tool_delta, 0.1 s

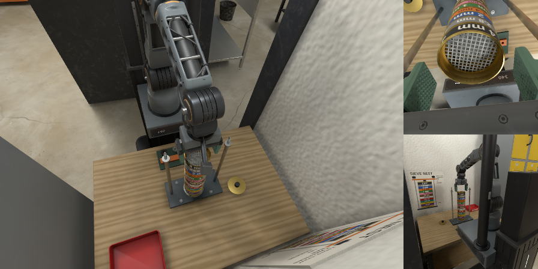R 27 480 275, 0 100 0, -95 0 -31, 94. Base. Camera 807, 6 82 57, 100 -8 0

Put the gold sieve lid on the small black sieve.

R500500482500500500460
